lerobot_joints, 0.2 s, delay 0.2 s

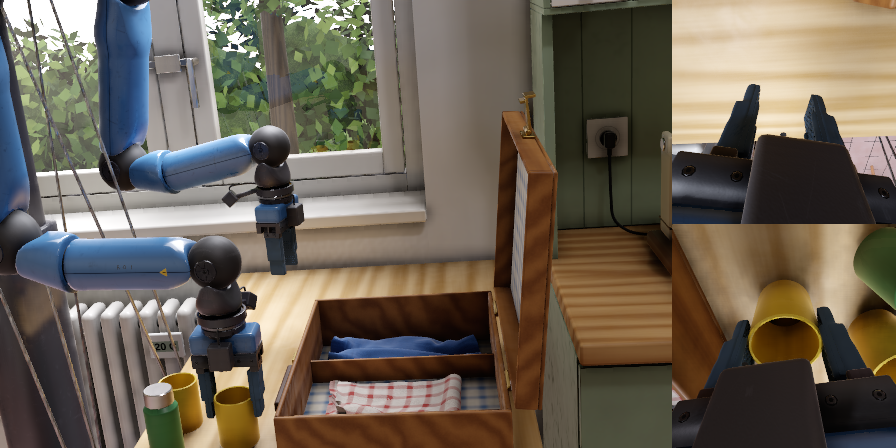R joints -6 -7 97 0 -90 83, 386 -186 60, 0 0 -100, -98 -21 0, 60. L joints -3 -19 121 0 -102 1, 317 205 139, 1 0 -100, -3 -100 0, 44. Torso joints 841. Base. Camera 943 -1198 659, -33 90 -28, 94 32 -10
{"right_j1.pos": -5.6, "right_j2.pos": -7.4, "right_j3.pos": 97.4, "right_j4.pos": 0.0, "right_j5.pos": -90.0, "right_j6.pos": 83.3, "right_grip.pos": 63, "left_j1.pos": -2.5, "left_j2.pos": -18.9, "left_j3.pos": 121.5, "left_j4.pos": 0.0, "left_j5.pos": -102.2, "left_j6.pos": 0.7, "left_grip.pos": 47, "t1.pos": 840.6, "forward.pos": 0.0, "left.pos": 0.0, "turn_left.pos": 0.0}

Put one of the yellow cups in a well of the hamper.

{"right_j1.pos": -5.5, "right_j2.pos": -7.8, "right_j3.pos": 105.8, "right_j4.pos": 0.0, "right_j5.pos": -97.9, "right_j6.pos": 83.2, "right_grip.pos": 58, "left_j1.pos": -2.5, "left_j2.pos": -18.9, "left_j3.pos": 121.5, "left_j4.pos": 0.1, "left_j5.pos": -102.2, "left_j6.pos": 0.7, "left_grip.pos": 47, "t1.pos": 840.6, "forward.pos": 0.0, "left.pos": 0.0, "turn_left.pos": 0.0}
